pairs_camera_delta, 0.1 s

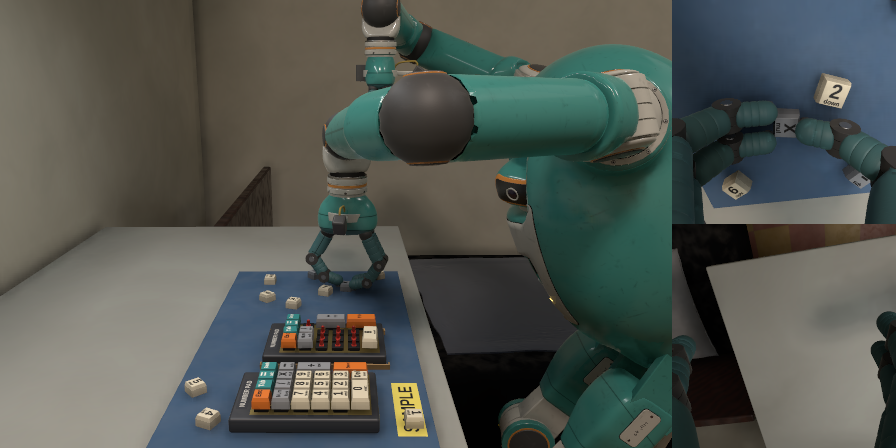R 86 -176 1196, 1 97 25, -12 25 -96, 126, tips 0 -75 146, 12 74 147, -12 74 147. L 18 97 950, 1 97 24, -97 -5 22, 11, tips 0 16 130, 12 -12 132, -12 -12 132. Camera 349, -1 -97 -25

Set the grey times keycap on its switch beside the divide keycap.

R: position x=+0 y=+0 z=+0 | L: position x=+0 y=+1 z=+0 grip=-11 thumb thumb_x=+0 thumb_y=-3 thumb_z=-2 index index_x=+0 index_y=+3 index_z=-2 middle middle_x=+0 middle_y=+2 middle_z=-2
